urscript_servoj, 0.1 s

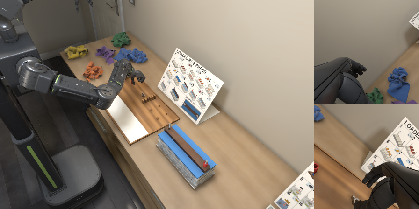R joints 57 31 -72 86 31 -67 62, 612 -120 115, 0 2 -100, 100 -5 0, 36, tips 13 15 105, 20 64 105, 5 64 105, -8 34 55, -18 33 50. L joints 138 79 -115 113 83 -64 31, 512 347 452, 20 -2 -98, -98 9 -20, 81, tips 13 10 103, 18 -89 104, 3 -90 105, -11 -90 102, -24 -88 86. Torso joints 860. Base. Camera 78 -1148 1082, 39 58 -71, 83 -55 0
servoj([1.0015, 0.5330, -1.2612, 1.4976, 0.5351, -1.1655, 1.0850]) # right
rq_move(141) # right
set_thumb([0.013, 0.015, 0.105]) # right
set_index([0.020, 0.064, 0.105]) # right
set_middle([0.005, 0.064, 0.105]) # right
set_ring([-0.008, 0.034, 0.055]) # right
set_little([-0.018, 0.033, 0.050]) # right
servoj([2.4025, 1.3722, -2.0054, 1.9708, 1.4500, -1.1195, 0.5476]) # left
rq_move(0) # left
set_thumb([0.013, 0.010, 0.103]) # left
set_index([0.018, -0.089, 0.104]) # left
set_middle([0.003, -0.090, 0.105]) # left
set_ring([-0.011, -0.090, 0.102]) # left
set_little([-0.024, -0.088, 0.086]) # left
set_torso([0.860])
set_base([0.000, 0.000, 0.0000])

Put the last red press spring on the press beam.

servoj([1.0260, 0.3372, -1.3323, 1.2864, 0.5526, -1.0266, 0.9547]) # right
rq_move(142) # right
set_little([-0.018, 0.033, 0.049]) # right
servoj([2.4007, 1.3747, -2.0068, 1.9727, 1.4483, -1.1165, 0.5479]) # left
set_torso([0.861])
